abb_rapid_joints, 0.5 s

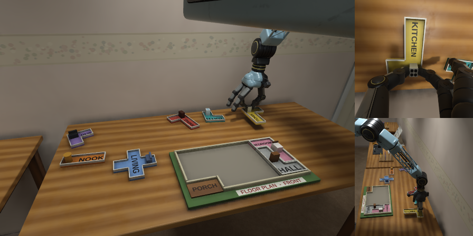R joints 35 84 20 61 -27 40 -96, 802 -317 75, 1 6 -100, 8 99 6, 15, tips 0 -21 175, 30 95 176, 0 18 177, -30 95 176. Torso joints 790. Camera -4 286 491, 85 -24 -47, -27 -96 1
MoveAbsJ [34.6,83.9,20.0,61.2,-26.9,39.7,-95.9], vmax, fine, tool0;
g_MoveTo 15.1;
Set_thumb [0.0,-20.8,174.8];
Set_index [30.3,94.8,176.5];
Set_middle [0.0,17.6,176.6];
Set_ring [-30.3,95.3,176.0];
Set_torso [790.2];

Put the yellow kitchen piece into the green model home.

MoveAbsJ [33.3,72.5,15.0,80.6,-22.4,30.1,-78.1], vmax, fine, tool0;
g_MoveTo 0.3;
Set_thumb [0.0,3.2,163.8];
Set_index [30.3,94.4,176.7];
Set_middle [0.0,-18.5,157.6];
Set_ring [-30.3,94.5,176.2];
